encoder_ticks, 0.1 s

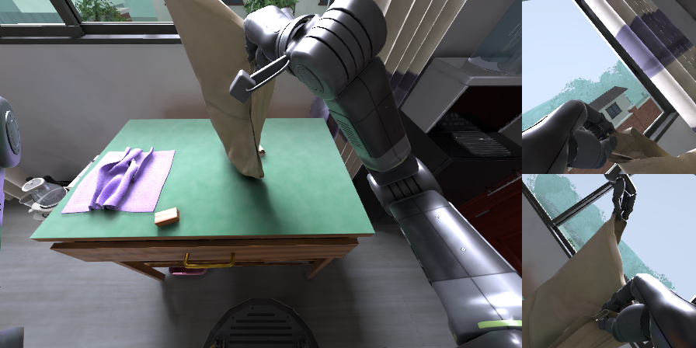R joints 84 13 -41 112 21 -84 25, 583 8 503, 70 12 -70, 58 46 67, 0, tips 16 41 125, 22 51 126, 8 52 126, -12 47 122, -27 49 110. L joints 114 29 -37 55 78 -62 -13, 700 212 691, 61 -41 -68, -56 38 -74, 0, tips 19 -52 120, 22 -63 127, 4 -54 125, -13 -50 122, -27 -52 109. Torso joints 170. Base. Head 0 39. Camera 171 2 632, 65 0 -76, 0 -100 0
3007,2191,1587,3323,2290,1096,2329,0,16,41,125,22,51,126,8,52,126,-12,47,122,-27,49,110,3344,2380,1631,2676,2939,1344,1905,0,19,-52,120,22,-63,127,4,-54,125,-13,-50,122,-27,-52,109,170,0,0,2048,2048,2491

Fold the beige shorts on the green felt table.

3057,2191,1624,3291,2347,1068,2375,0,22,87,96,17,24,111,5,38,118,-12,47,122,-28,49,109,3323,2399,1628,2706,2949,1318,1910,0,21,-80,100,19,-32,113,4,-44,119,-13,-51,122,-27,-52,109,169,0,0,2048,2048,2491
